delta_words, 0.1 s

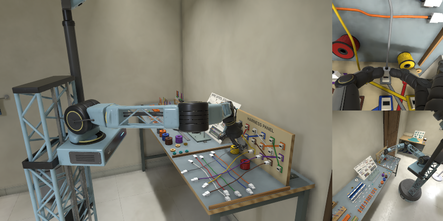R 411 645 1328, 36 91 19, -34 -6 94, 11, tips 0 -20 157, 30 126 156, 0 14 160, -30 124 158. Base. Camera 719, -1 29 96, 100 4 0

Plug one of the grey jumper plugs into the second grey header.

R right 1 tipaway 0 close 11t500511494i500500500m500481488r500502498 B500500500
